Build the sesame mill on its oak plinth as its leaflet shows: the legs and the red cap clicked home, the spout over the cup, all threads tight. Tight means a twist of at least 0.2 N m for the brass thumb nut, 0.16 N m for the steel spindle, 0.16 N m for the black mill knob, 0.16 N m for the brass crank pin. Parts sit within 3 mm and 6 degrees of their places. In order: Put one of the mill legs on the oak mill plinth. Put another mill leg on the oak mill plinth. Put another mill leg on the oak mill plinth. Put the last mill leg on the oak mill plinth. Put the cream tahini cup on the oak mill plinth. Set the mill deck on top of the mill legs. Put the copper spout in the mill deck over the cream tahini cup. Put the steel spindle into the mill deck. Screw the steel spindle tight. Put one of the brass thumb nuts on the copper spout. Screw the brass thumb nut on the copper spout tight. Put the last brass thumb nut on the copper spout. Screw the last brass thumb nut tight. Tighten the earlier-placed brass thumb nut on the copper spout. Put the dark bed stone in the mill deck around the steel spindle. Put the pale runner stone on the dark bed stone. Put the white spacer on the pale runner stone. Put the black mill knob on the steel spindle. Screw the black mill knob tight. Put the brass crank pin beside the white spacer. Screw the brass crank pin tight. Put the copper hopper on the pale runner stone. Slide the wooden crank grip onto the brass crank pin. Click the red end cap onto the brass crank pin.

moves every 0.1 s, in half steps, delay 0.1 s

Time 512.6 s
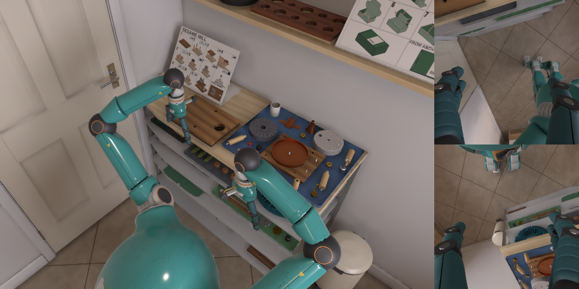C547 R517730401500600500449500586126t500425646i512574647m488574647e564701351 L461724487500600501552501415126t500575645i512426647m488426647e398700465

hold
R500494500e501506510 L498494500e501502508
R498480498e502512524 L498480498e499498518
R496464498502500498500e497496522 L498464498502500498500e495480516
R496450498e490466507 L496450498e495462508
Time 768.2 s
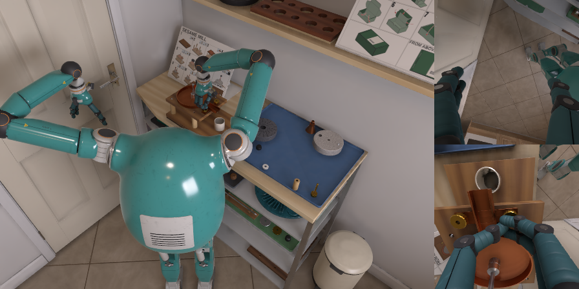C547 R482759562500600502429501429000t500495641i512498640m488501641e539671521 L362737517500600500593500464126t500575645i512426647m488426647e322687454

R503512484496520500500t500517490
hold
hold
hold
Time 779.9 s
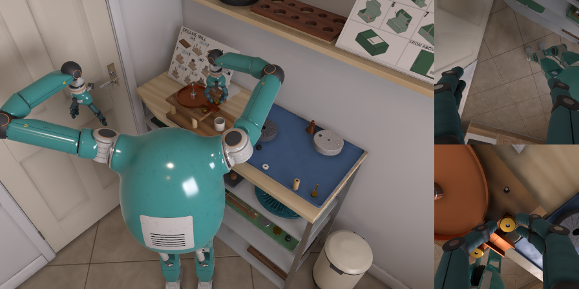C547 R495759575500600500600500510029t500477645i512522646m488523647e551691525 L362737516500600500593500464126t500575645i512426647m488426647e322687454

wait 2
Rt500503500i500497500m500496500
Rt500504500i500496500m500495500
R500500498m500495500
Rt500504500i500496500m500495500
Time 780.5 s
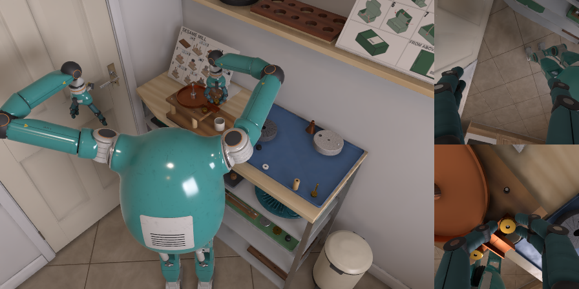C547 R495760575500600500600500510024t500479645i512520646m488520647e551691525 L362737516500600500593500464126t500575645i512426647m488426647e322687454

Rt500504500i500496500m500495500
Rm500498500
Rt500509497i500493498m500492497
Rt500519491i500485494m500484493
R498500500500502500500t500527485i500479490m500477489
R498500500500514500500
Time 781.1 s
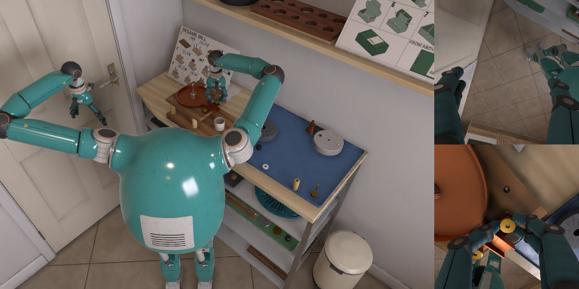C547 R495760575500600500600500510017t500483645i512517646m488516646e551691525 L362737516500600500593500464126t500575645i512426647m488426647e322687454

R500498500500526500500t500527486i500479491m500477490
R500498500500532500500
R500498502500532500500
R500498502500532500500
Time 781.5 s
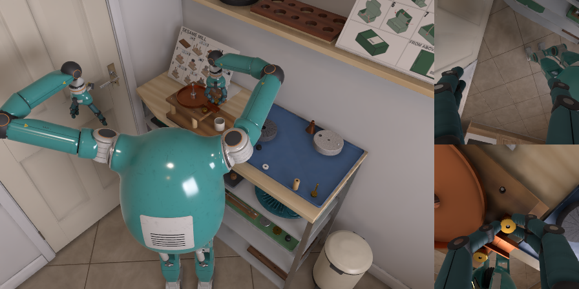C547 R495760575500600500600499494015t500484644i512516646m488516646e551691525 L362737516500600500593500464126t500575645i512426647m488426647e322687454

R500498502502534500500
R500498502502534500500
R500498502500532502500
R500500502500526502500
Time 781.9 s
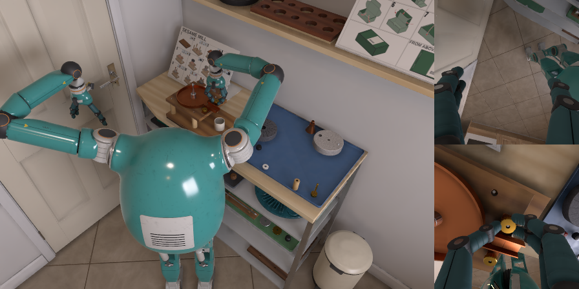C547 R495760575501600501596499471015t500484644i512515646m488516646e550690525 L362737516500600500593500464126t500575645i512426647m488426647e322687453

R500500500500518500500
R500500500500512500500e496490498
R500500500500512500500
R500498500500512500500
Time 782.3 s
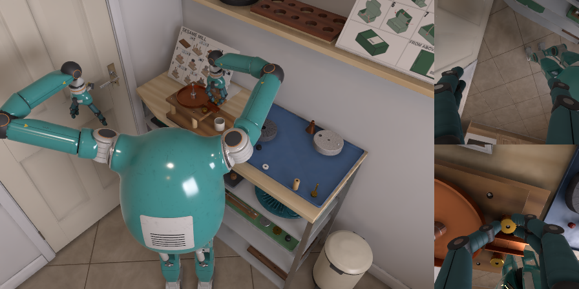C547 R495760575500600500591500458015t500484644i512515646m488516646e550689525 L362737516500600500593500464126t500575645i512426647m488426647e322687453

R500500500500512500500
R500500502500512500500
R500498502500512500500
R500498500500512500500
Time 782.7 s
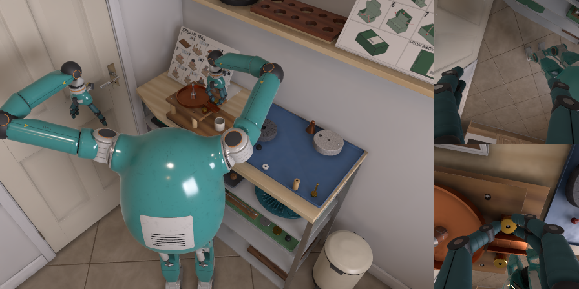C547 R495760575500600500587500451015t500484644i512515646m488517646e550688525 L362737516500600500593500464126t500575645i512426647m488426647e322687454

R500500500500512500500
R500500502500514500500
R500498502500514500500
R500498502500512500500
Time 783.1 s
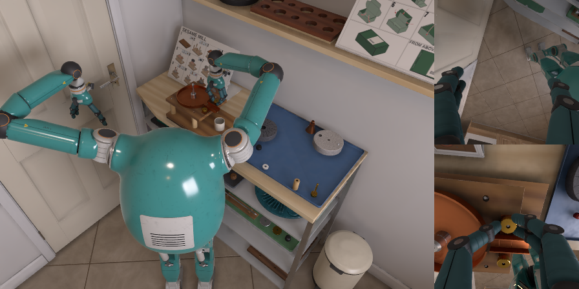C547 R495760575501600500583499444015t500484644i512515646m488517647e549688525 L362737516500600500593500464126t500575645i512426647m488426647e322687454

R500500500500512500500
R500500500502512502500
R500498500502512502500t500526487i500481492m500475489
R500498500500512500500
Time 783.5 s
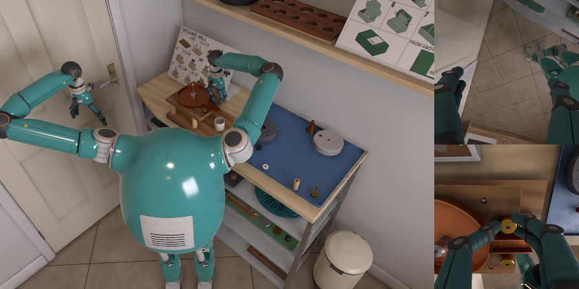C547 R496760575500600500578500437014t500484644i512514645m488517647e549688525 L362737517500600500593500464126t500575645i512426647m488426647e322687454

R498500500500512500500
R498500500500520500500
R498498500500528500500
R498500500500532500500i500484493m500474488
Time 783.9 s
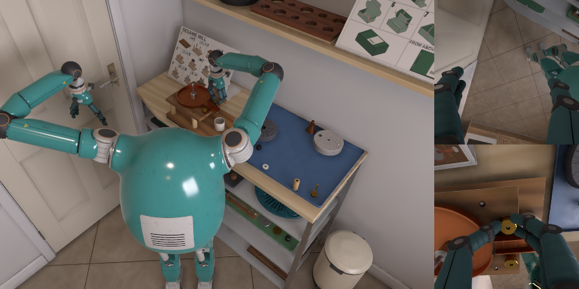C547 R496760575500600500570500429014t500484644i512513645m488517647e549688525 L362737516500600500593500464126t500575645i512426647m488426647e322687454

R498500498500534500500
R498498498500534500500t500525487i500486493m500472487
R496498498500534500500
R494498498500526500500i500488494
